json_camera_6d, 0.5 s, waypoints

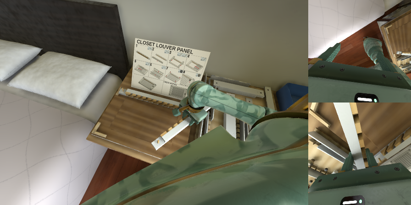R 162 83 626, 0 55 83, -60 -67 45, 35. L -531 44 152, 0 56 83, 88 -39 26, 110. Base. Head -28 56. Camera 1456, 0 -56 -83
{"right": {"position": [0.162, 0.083, 0.626], "rotation": [-0.802, 0.500, -0.328, -0.598, -0.666, 0.447], "gripper": 0.035}, "left": {"position": [-0.531, 0.044, 0.152], "rotation": [-0.469, -0.733, 0.493, 0.883, -0.388, 0.262], "gripper": 0.110}, "base": [0.000, 0.000, 0.000], "head": [-0.488, 0.979]}

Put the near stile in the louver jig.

{"right": {"position": [0.002, 0.111, 0.608], "rotation": [-0.998, 0.051, -0.040, -0.064, -0.831, 0.553], "gripper": 0.001}, "left": {"position": [-0.531, 0.044, 0.152], "rotation": [-0.469, -0.733, 0.494, 0.883, -0.389, 0.262], "gripper": 0.110}, "base": [0.000, 0.000, 0.000], "head": [-0.487, 0.978]}
